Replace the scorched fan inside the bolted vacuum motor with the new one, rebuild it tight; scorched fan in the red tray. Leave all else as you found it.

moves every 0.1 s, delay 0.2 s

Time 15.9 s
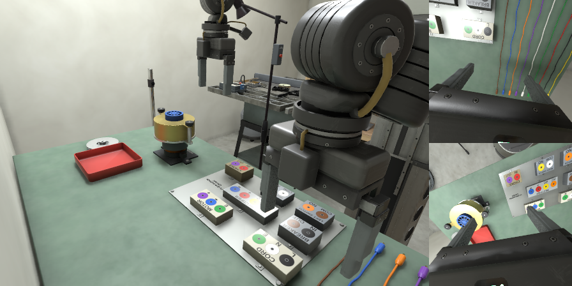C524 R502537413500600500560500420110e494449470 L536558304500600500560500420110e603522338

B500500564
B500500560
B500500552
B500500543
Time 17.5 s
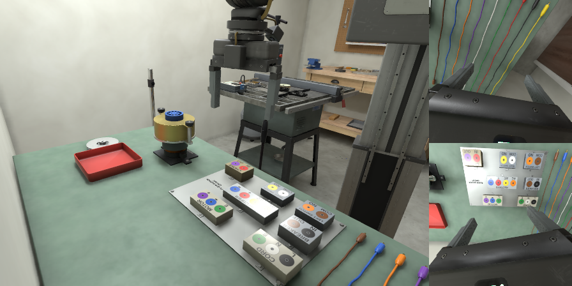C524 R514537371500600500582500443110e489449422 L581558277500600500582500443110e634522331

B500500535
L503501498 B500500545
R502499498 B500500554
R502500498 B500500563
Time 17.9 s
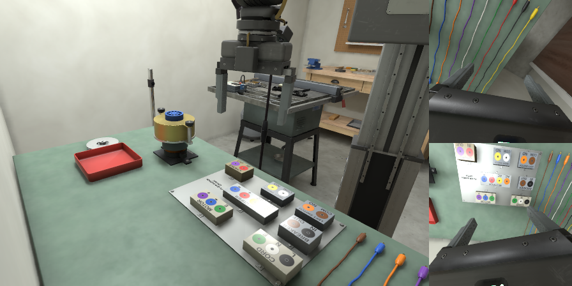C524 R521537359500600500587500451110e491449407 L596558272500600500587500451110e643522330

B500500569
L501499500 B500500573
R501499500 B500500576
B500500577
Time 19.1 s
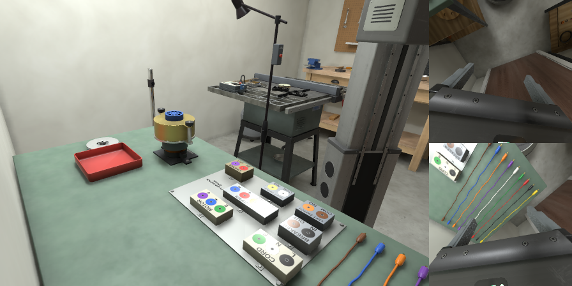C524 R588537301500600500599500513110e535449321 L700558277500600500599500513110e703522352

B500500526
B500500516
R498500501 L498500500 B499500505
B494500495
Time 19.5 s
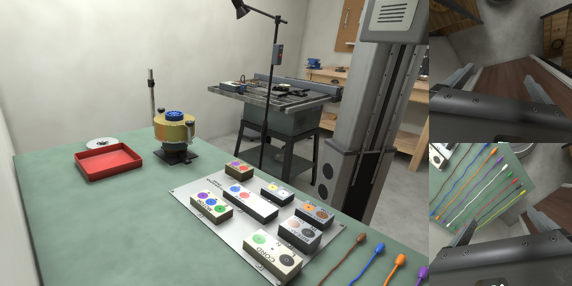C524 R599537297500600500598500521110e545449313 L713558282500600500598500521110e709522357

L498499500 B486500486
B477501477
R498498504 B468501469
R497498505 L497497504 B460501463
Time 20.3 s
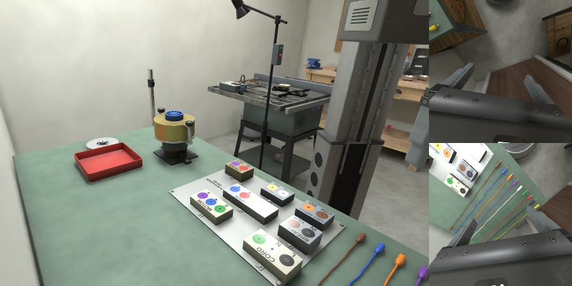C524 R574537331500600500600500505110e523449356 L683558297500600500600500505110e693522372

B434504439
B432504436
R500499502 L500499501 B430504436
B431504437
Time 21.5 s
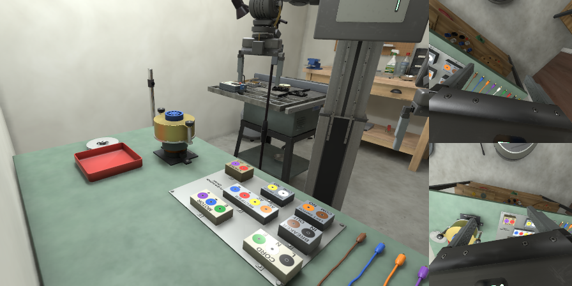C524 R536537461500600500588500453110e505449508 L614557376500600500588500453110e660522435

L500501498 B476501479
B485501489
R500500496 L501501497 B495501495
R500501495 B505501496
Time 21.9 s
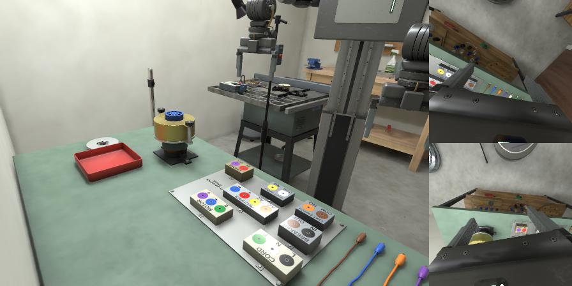C524 R538537479500600500585500447110e509449527 L610557389500600500585500448110e659522444

B515501494
B524500489
B533500483
B542500481
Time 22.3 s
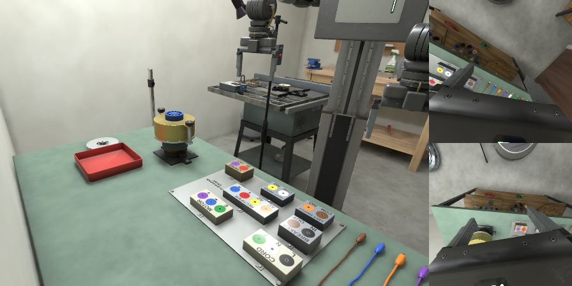C524 R535537473500600500585500447110e507449523 L607557384500600500585500447110e656522440

B549499481
L498502498 B554499479
B559499479
B562499479
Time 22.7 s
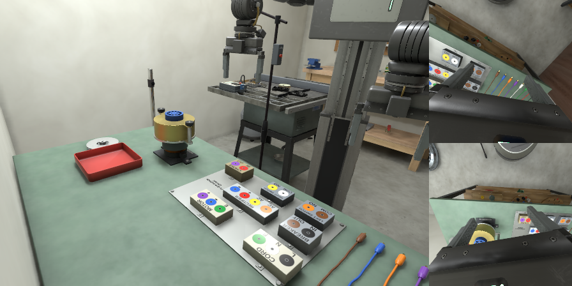C524 R520537462500600500582500443110e495449513 L587558369500600500582500443110e640522423

B564498477
B564498477
R499500501 B562498480
B559498483
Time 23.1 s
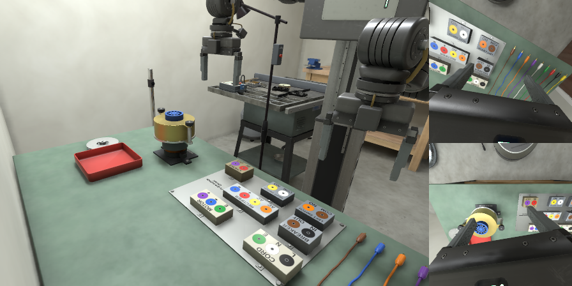C524 R501537448500600500579500438110e478449500 L562558351500600500579500438110e617522401

L502500500 B553498484
B548499487
B540499490
B531499491
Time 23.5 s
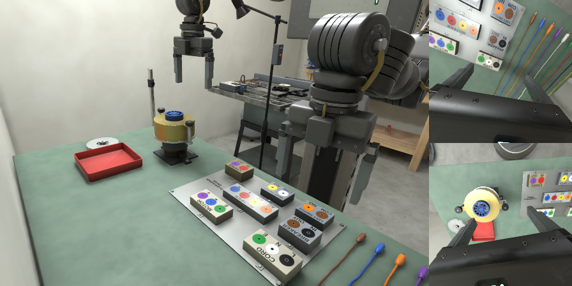C524 R482537436500600500575500434110e463449489 L539558336500600500575500434110e597522383

B522499493
B512499498
hold
hold
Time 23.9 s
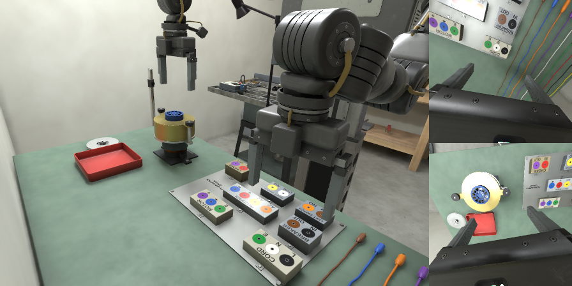C524 R474538431501600500574500433110e456449485 L529558330500600500574500433110e588522376

hold
hold
hold
hold
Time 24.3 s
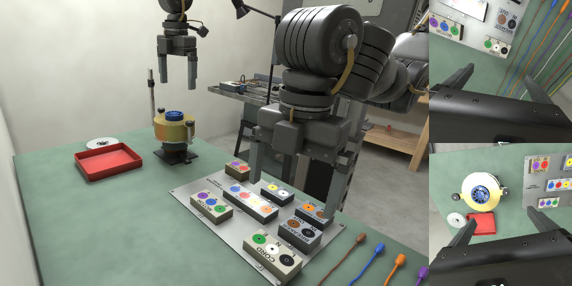C524 R476537431500600500574500433110e457449485 L530558330500600500574500433110e588522376

hold
hold
hold
hold
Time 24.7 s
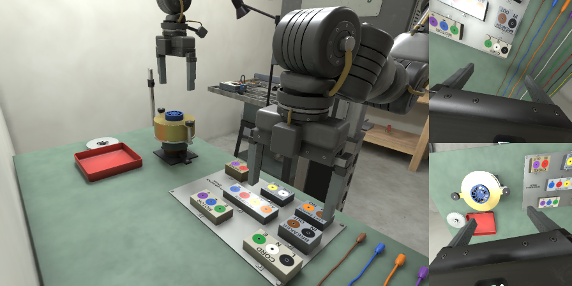C524 R475537431500600500574500433110e456449485 L529558330500600500574500433110e588522376

B500500500
R499504500e500504500 L500504500e500504500
R500511500e500512500 L500511500e500511500
R501519500e500519500 L500520500e500518500
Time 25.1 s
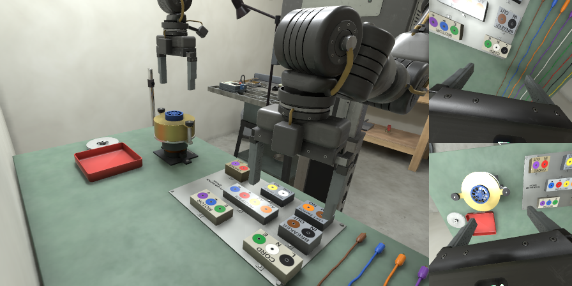C524 R475538431500600500574500433110e456450485 L530558330500600500574500433110e588523376

R501525500e500524499 L500526500e501522500
R500526500e500524499 L500526500e501522500
R500522500e500521500 L500522500e501521500
R500520500e500520500 L500520500e500521500
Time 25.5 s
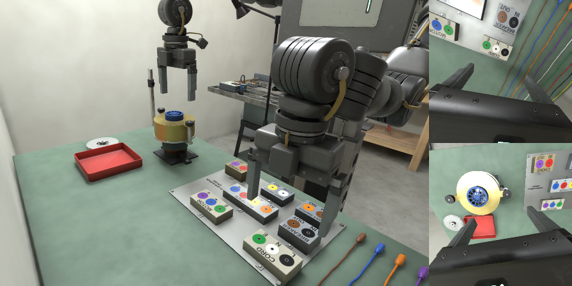C524 R475547431500600500574500433110e456459485 L530568330500600500574500433110e589531376

R500520500e500521500 L501519500e500521500
R500518500e500520500 L501518500e499521500
R500512500e500514501 L500512500e498517500
hold
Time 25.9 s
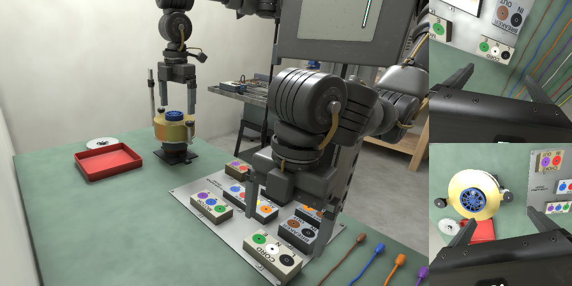C524 R475556431500600500574500433110e456468485 L530577330500600500574500433110e589540376

hold
hold
hold
hold
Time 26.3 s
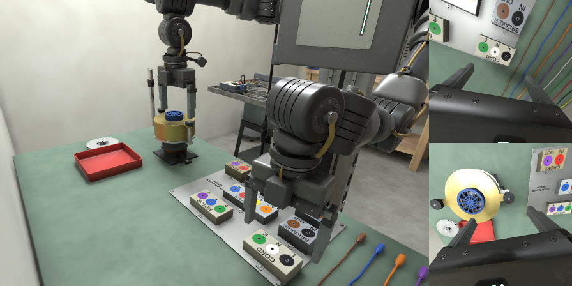C524 R475557431500600500574500433110e456469485 L529578330500600500574500433110e588542376

R505498500500497500460
R511496500500493500460e502490496
R519494500500487500460e504483491
R524495501500484500460e506479488
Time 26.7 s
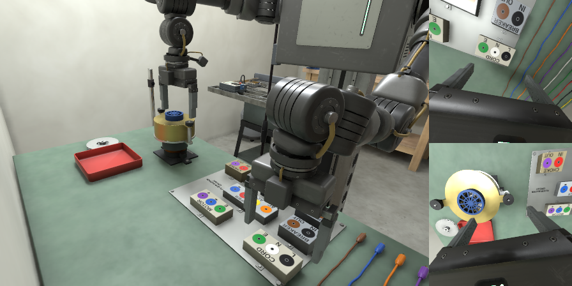C524 R477556431500600500577500436100e457467484 L529578330500600500574500433110e588542376

R519501501500486500460e505487489
R511506500500490500471
R504505500
hold
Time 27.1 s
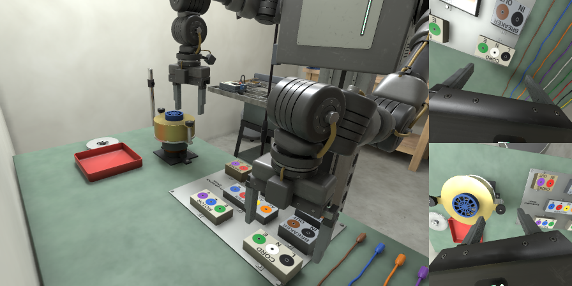C524 R485556431500600500588500453056e459462480 L530578330500600500574500433110e588542376

hold
hold
hold
hold
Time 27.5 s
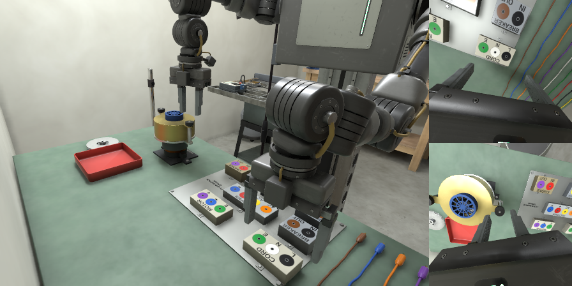C524 R485557432500600500589500454042e459463480 L529578330500600500574500433110e588542376

hold
R498506500
R498511500
R498516500
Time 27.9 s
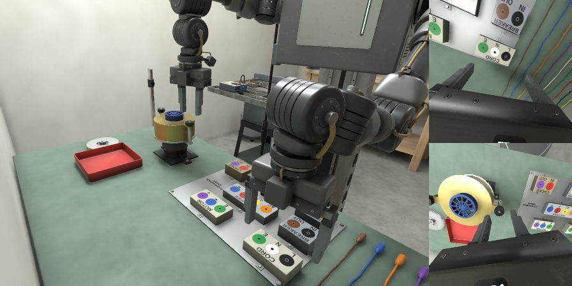C524 R485558431500600500588500453042e458463480 L530578330500600500574500433110e588542376

R498517500
R499516500
R500511500
R501506500
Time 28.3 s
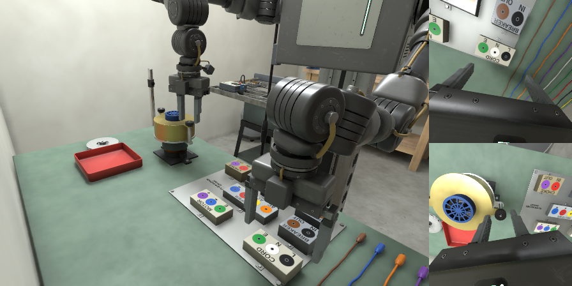C524 R484565431500600500588500453042e458468479 L530578330500600500574500433110e588542376

hold
hold
hold
R500500500500500500460
R500500500500500500460
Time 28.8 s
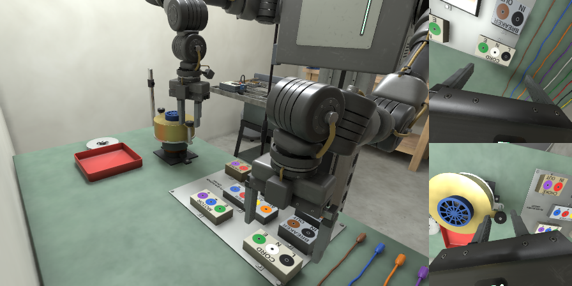C524 R484566431500600500589500453042e458469479 L530578330500600500574500433110e588542376

R500500500500500500460
hold
R500500500500500500472
hold
R500499500500490500500
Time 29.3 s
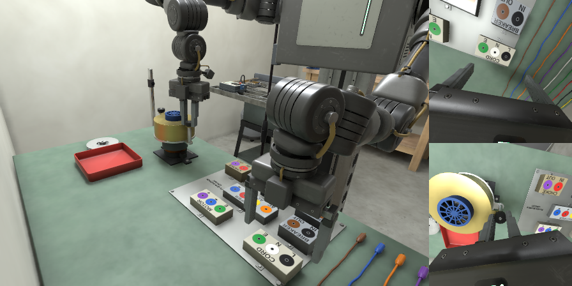C524 R484566431500600500589500454023e458469479 L530578330500600500574500433110e588542376

R500499500500472500500
R500499500500456500500e502493497
R500499501500446500500
R500499501500441500500
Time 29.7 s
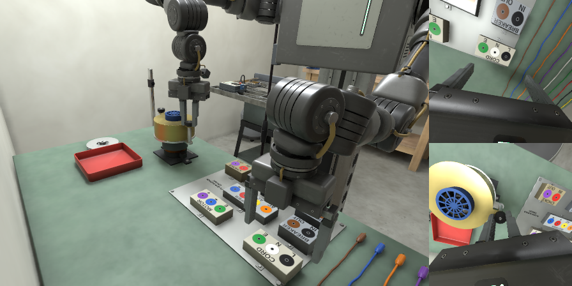C524 R484566431500600500599500487023e458468478 L530578330500600500574500433110e588542376

R500499501500440500500e502493497
R500499501500440500500
R500499500500439500500
R500499500500439500500e502493497
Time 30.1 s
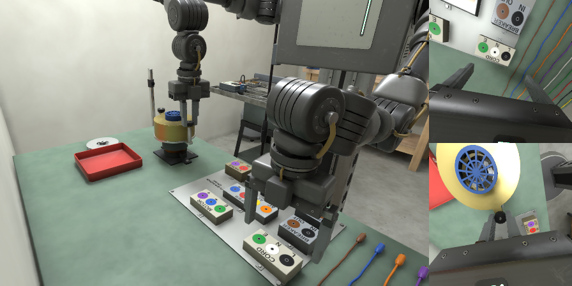C524 R484566431500600500574500567023e459466477 L530578330500600500574500433110e588542376

R499499500500440500500
R499499500500440500500
R499499500500440500500
R499499500500440500500e500502500
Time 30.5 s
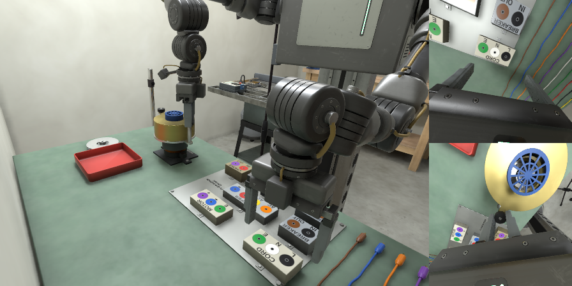C524 R484566431500600500495500600023e459464477 L530578330500600500574500433110e588542376

R499499500500440500500
R500499500500440500500
R500499500500440500500
R500499500500440500500e499501502
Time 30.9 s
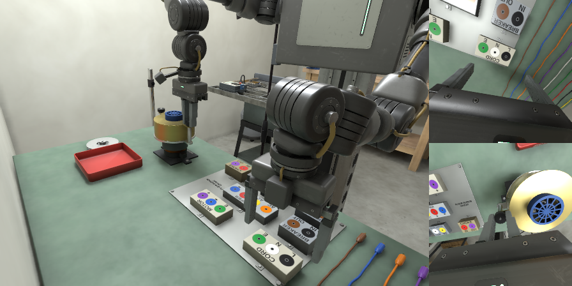C524 R484566432500600500419500559023e459464476 L530578330500600500574500433110e588542376

R500499500500439500500
R500499500500440500500
R500499500500440500500
R500499500500439500500
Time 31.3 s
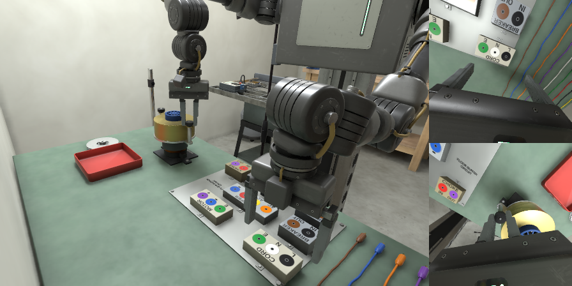C524 R484566432500600500403500477023e459463476 L530578330500600500574500433110e588542376

R500499500500440500500e499503502
R500499500500439500500
R500499500500439500500
R500499500500443500500
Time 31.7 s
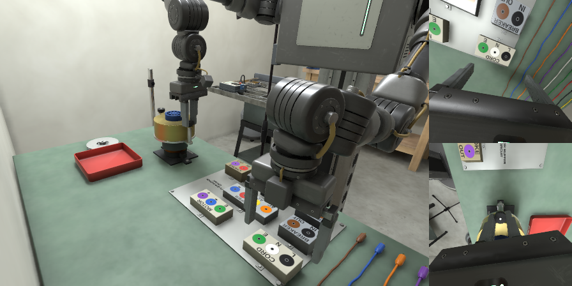C524 R484566431500600500457500410023e459464477 L529578330500600500574500433110e588542376

R500499500500449500500
R501499500500464500500
R501499500500482500500
hold
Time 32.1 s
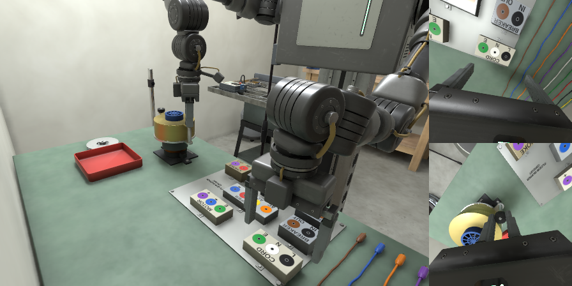C524 R484566431500600500527500404023e460463476 L530578330500600500574500433110e588542376

hold
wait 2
R500499500500500500511
hold
hold
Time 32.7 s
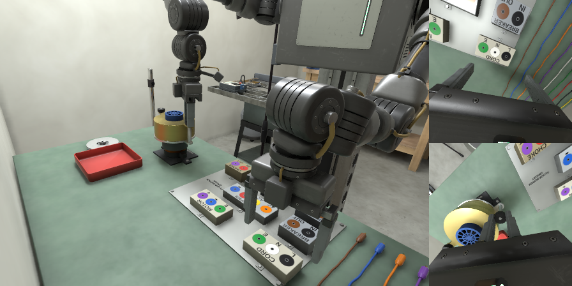C524 R484566431500600500531500405023e460462476 L529578330500600500574500433110e588542376

hold
R500500501500510500500e501497499
R500500501500528500500
R501500500500544500500
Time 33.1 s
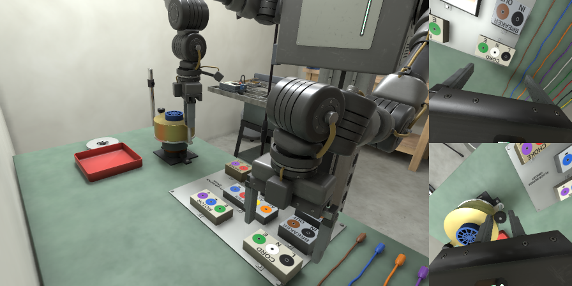C524 R484566431500600500530500405034e460462476 L530578330500600500574500433110e588542376

R501500500500554500500
R500500500500558500500
R500500500500560500500e499505501
R500500500500561500500
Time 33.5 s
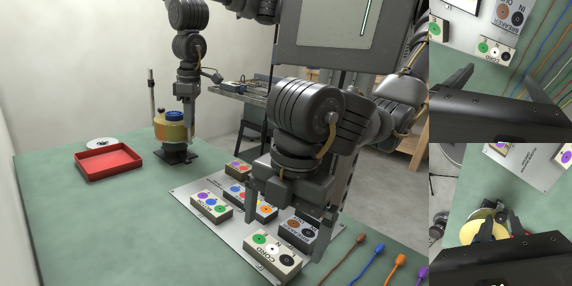C524 R484566431500600500466500406034e459464477 L530578330500600500574500433110e588542376

R500500500500560500500
R500500500500560500500
R500500500500560500500e500504500
R500500500500560500500
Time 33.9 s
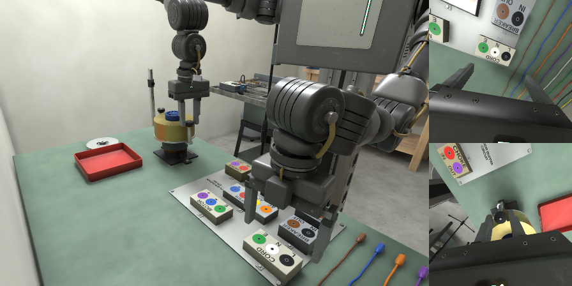C524 R484566432500600500406500467034e458467478 L530578330500600500574500433110e588542376

R500499500500560500500
R501500500500559500500
R501500500500560500500e500504500
R500500500500560500500
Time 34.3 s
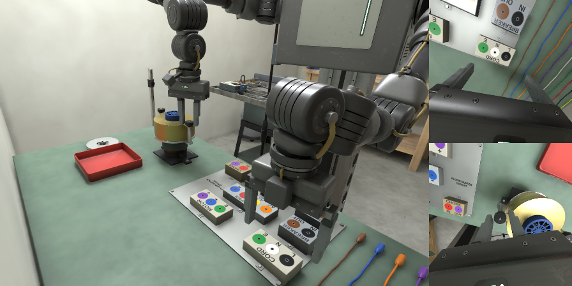C524 R484566431500600500414500552034e458469479 L530578330500600500574500433110e588542376

R500499500500561500500
R500500500500561500500
R500500501500560500500e501503499
R500500500500560500500
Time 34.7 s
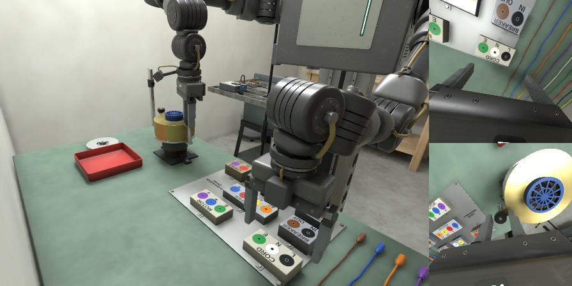C524 R484566431500600500485500599034e457472480 L530578330500600500574500433110e588542376

R500499500500560500500
R500500500500560500500e501496498
R500500500500560500500
R501500500500560500500e501499498
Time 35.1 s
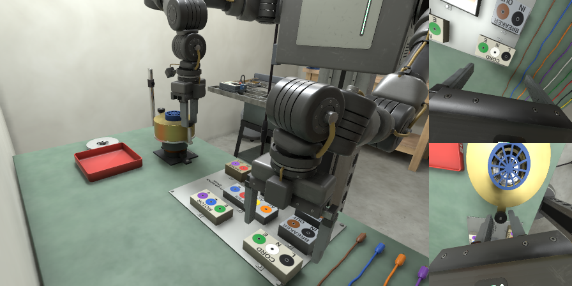C524 R484566432500600500567500574034e457472480 L530578330500600500574500433110e588542376

R501500500500560500500
R500499500500557500500
R500500500500551499500
R500501500500537499500e499502502
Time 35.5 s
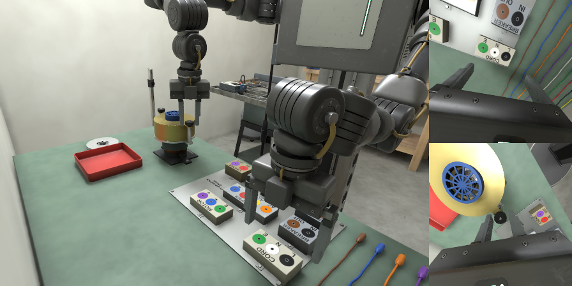C524 R484566431500600500600500497034e457473480 L530578330500600500574500433110e588542376

R500500501500518500500
hold
hold
hold
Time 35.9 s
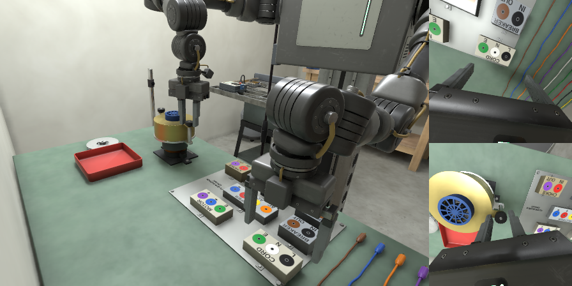C524 R484566432500600500589500454034e457473480 L529578330500600500574500433110e588542376

R500500500500500500466
hold
hold
hold
hold
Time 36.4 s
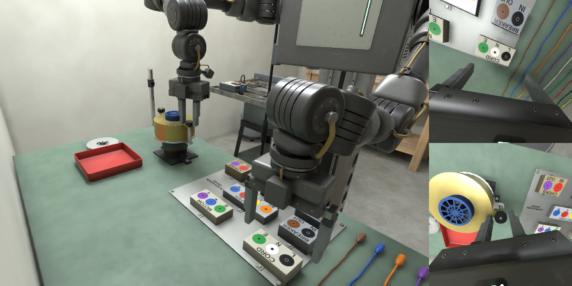C524 R484566431500600500589500455026e457473480 L529578330500600500574500433110e588542376

hold
R500500500500490500500
R500500500500472500500
R500500500500456500500
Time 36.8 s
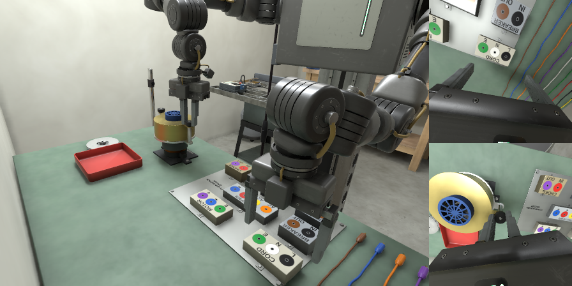C524 R484566431500600500591500459023e457473480 L530578330500600500574500433110e588542376

R500500500500447500500e501495498
R500500500500442500500
R500500500500441500500
R500500500500440500500e502493496
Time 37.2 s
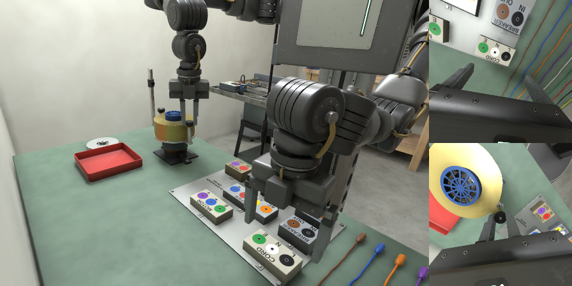C524 R484566431500600500595500530023e458472480 L530578330500600500574500433110e588542376

R500500500500439501500
R500500500500439501500
R500500500500439500500
R500500500500440500500e501493498
